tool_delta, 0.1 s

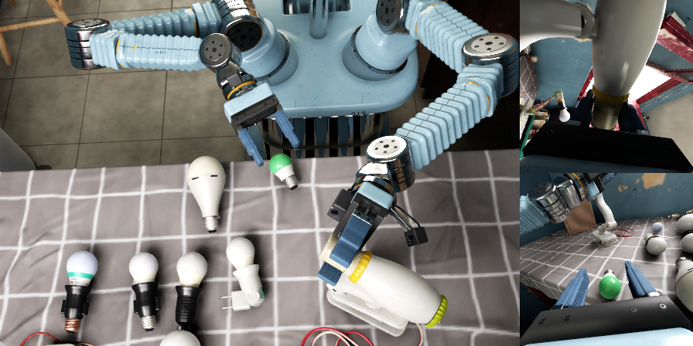R -44 944 497, 47 20 -86, -88 0 -48, 66. L 44 750 215, -45 -34 -83, 30 -93 22, 42. Camera 1731, -7 90 43, 100 8 0

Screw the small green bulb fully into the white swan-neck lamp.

R483500514500500500500 L500500500500500500490
